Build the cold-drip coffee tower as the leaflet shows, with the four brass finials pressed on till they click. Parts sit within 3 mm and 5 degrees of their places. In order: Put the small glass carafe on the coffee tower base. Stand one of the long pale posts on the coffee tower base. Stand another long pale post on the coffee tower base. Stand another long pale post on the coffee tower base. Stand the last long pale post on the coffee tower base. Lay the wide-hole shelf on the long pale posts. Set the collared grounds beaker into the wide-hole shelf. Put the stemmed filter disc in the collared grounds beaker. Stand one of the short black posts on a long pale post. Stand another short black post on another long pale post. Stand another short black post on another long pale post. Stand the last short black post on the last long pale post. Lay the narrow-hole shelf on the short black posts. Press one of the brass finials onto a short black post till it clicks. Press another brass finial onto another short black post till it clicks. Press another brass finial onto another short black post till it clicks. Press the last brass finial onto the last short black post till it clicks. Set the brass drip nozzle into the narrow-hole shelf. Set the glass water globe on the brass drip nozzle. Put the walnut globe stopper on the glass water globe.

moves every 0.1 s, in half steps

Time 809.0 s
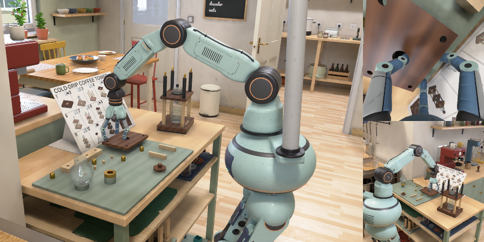C520 R435655626500600500409500542071t500461651i539523647m460523647e498538601

Rt500510503m502498500
Rt500512502i500498500
Rt500513500i500496500m503495500
R500502500i499494499m503493500
Ri499492499m504491500
Ri498490498m504489499
hold
R500498500
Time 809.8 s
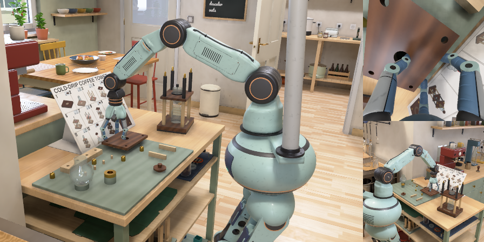C520 R435655626500600500409500542069t500464655i539523646m461524647e498538601

R500480500
R500458500
R500428500
R500404500
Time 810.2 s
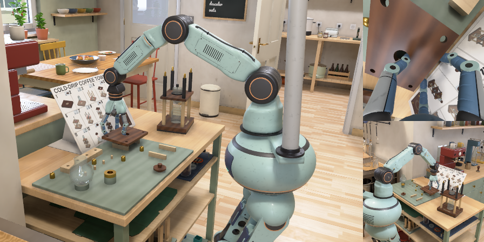C520 R435647626500600500409500542069t500463655i539522646m461523647e501532600

R500392500
R500392500499500498500
R500392500
R500392500
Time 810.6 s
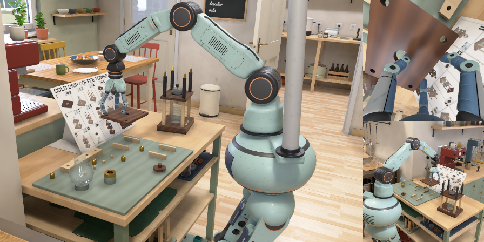C520 R435623626499600500409499542069t500463655i539522646m461523647e508521597

R501394502
R505394506
R519402523499498498500
R534416545499496498500
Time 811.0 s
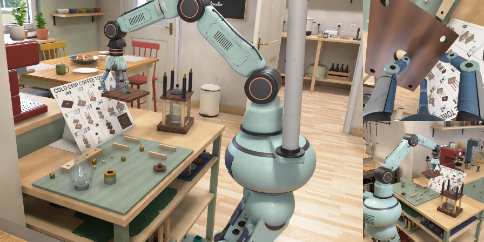C520 R437600628500600500409500541069t500463655i539522646m461523647e514513596

R546432563499496498500
R554442572500494500500
R558452577502494499500
R559460578500494497500
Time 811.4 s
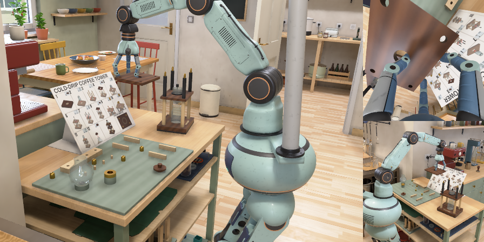C520 R448588643499600500407499537069t500463655i539522646m461523647e522507601

R562468581500494497500
R564476585500494500500
R564482585500494500500
R565488586502494499500
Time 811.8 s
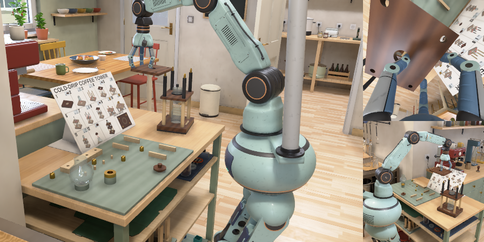C520 R461582661499600500406499533069t500463655i539522646m461523647e529505607

R564494585500494497500
R565496586500494497500
R564498585502494499500
R564498585502494499500
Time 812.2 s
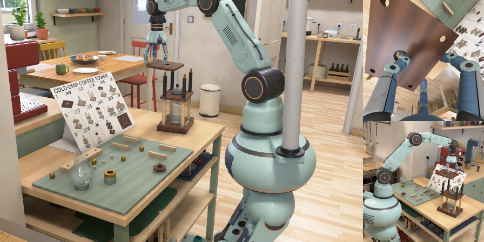C520 R475581680500600500404500528069t500463655i539522646m461523647e533507616

R560498580499494496500
R551500569498494491500
R539510554498496491500
R526520535
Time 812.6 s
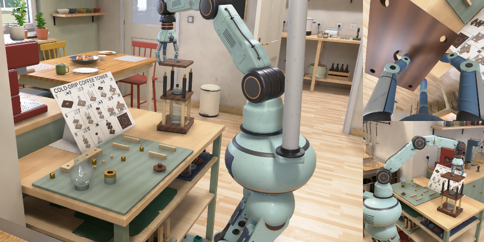C520 R487582695504600498403504524069t500463655i539522646m461523647e535513626

R514520517500500497500
R505516503
R499510498
R499504498502500499500
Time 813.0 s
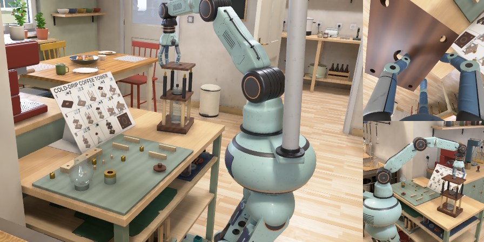C520 R489586698505600498403505524069t500463655i539522646m461523647e535515627

hold
R500500500
hold
hold
hold
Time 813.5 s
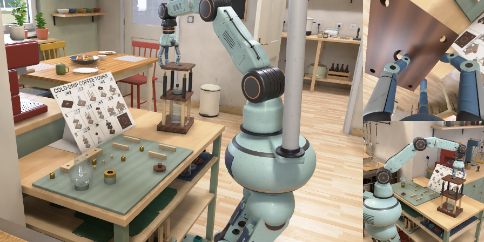C520 R489586698505600499403505524069t500463655i539522646m461523647e535515627

R499506498502500499500
R497514497503500497500
R497516497503500497500
R500516500
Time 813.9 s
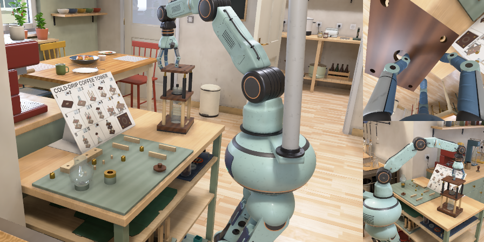C520 R488589697506600501403506524069t500463655i539522646m461523647e534514626

R501520502
R502524499
R502520499
R500514500
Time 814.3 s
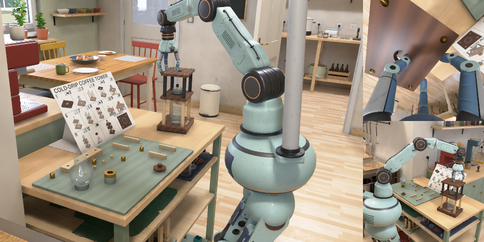C520 R488593697506600501403506524069t500463655i539522646m461523647e534515627

hold
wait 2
R500500500t500507499i500500501m499500500
R500498500t500501500i500500501m500500501
R500484500500500500500t500498500i502501500m498501500
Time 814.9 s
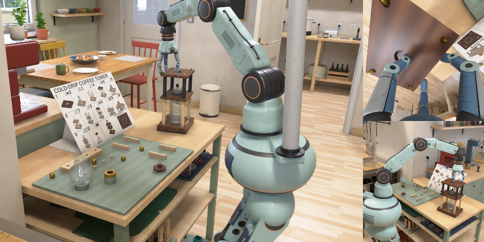C520 R488594697506600501403506524071t500462655i540524646m461524647e534515627

R500472500t500495499i504501500m496501500
R500470500t500491495i510504499m491504499
R500478500t500483492i519510500m481510499
Rt500485493i516509501m484509500
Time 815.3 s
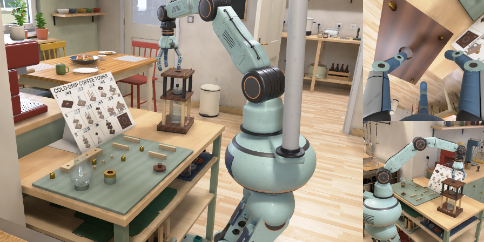C520 R488588697506600501403506524100t500449649i554530647m448531647e534514626

R500498500t500493496i507505500m493504500
Rt500501499i498500500m502499500
Rt500504500i494497500m506496500
Ri492496500m508495500
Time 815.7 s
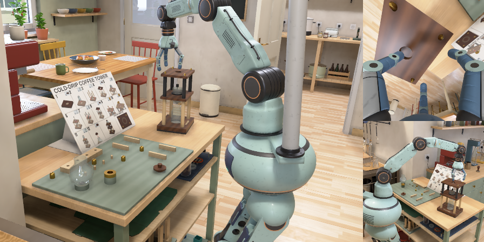C520 R488588697506600501403506524101t500447647i554531647m447531647e534514626

Rt500502500i492495500m508495500
Ri492495500m507496500
hold
hold
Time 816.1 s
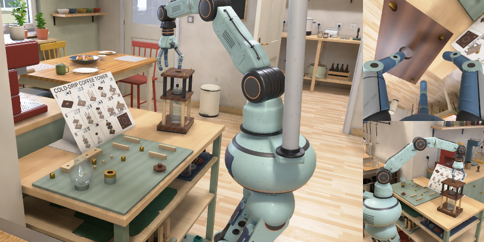C520 R488588697506600501403506524088t500448647i545526647m455526647e534514626

hold
R499484493501498502500t500505500i491495500m509495500
R495470481500496503500t500507500i490494500m510494500
R488476450498488507500t500509500i490494500m510494500
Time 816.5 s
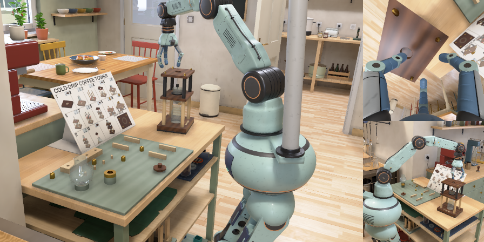C520 R488584694504600501402504522072t500454647i537521647m463522647e535512624

R481490420498482510500t500512500i489494500m511494500
R477498403498478507500t500512500i489494500m511494500
R475504397500476503500t500513500i489494500m511494500
R474510399498476501500t500512500i495497500m505497500
